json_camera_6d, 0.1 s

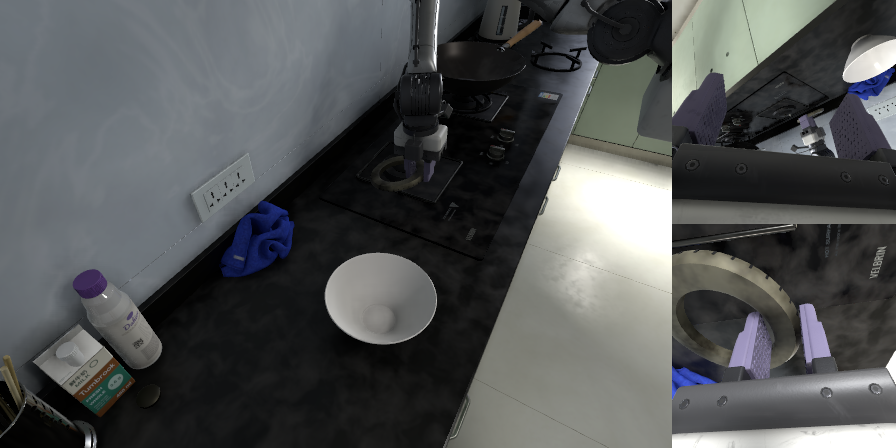R 181 -115 834, 13 73 68, 87 24 -43, 29. L 464 76 416, -30 45 84, -95 -10 -29, 94. Base. Camera 630, -5 -72 -69
{"right": {"position": [0.181, -0.115, 0.834], "rotation": [0.473, -0.646, 0.600, 0.871, 0.239, -0.430], "gripper": 0.029}, "left": {"position": [0.464, 0.076, 0.416], "rotation": [0.051, 0.885, -0.462, -0.951, -0.098, -0.292], "gripper": 0.094}, "base": [0.000, 0.000, 0.000]}

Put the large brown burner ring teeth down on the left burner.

{"right": {"position": [0.197, -0.134, 0.880], "rotation": [0.508, -0.631, 0.586, 0.860, 0.333, -0.388], "gripper": 0.001}, "left": {"position": [0.463, 0.076, 0.416], "rotation": [0.051, 0.885, -0.463, -0.951, -0.098, -0.292], "gripper": 0.094}, "base": [0.000, 0.000, 0.000]}
